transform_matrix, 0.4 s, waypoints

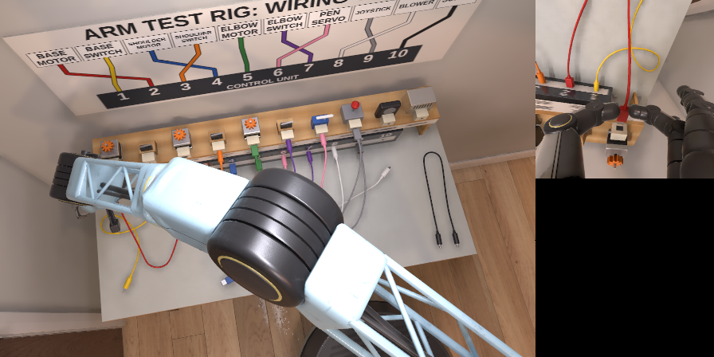R 735 604 142, 22 4 -97, -5 100 3, 11, tips 0 -19 158, 30 94 176, 0 15 160, -30 93 177. Base. Camera 362 338 1157, 28 -8 -96, -27 -96 0
matrix: -0.974 -0.046 0.223 0.735 -0.039 0.999 0.036 0.604 -0.225 0.026 -0.974 0.142; gripper: 0.011; thumb: 0.000 -0.019 0.158; index: 0.030 0.094 0.176; middle: 0.000 0.015 0.160; ring: -0.030 0.093 0.177
base: 0.000 0.000 0.000

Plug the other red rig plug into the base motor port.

matrix: -0.972 -0.049 0.228 0.737 -0.041 0.998 0.037 0.604 -0.229 0.027 -0.973 0.143; gripper: 0.000; thumb: 0.000 -0.012 0.154; index: 0.030 0.094 0.177; middle: 0.000 0.005 0.155; ring: -0.030 0.094 0.177
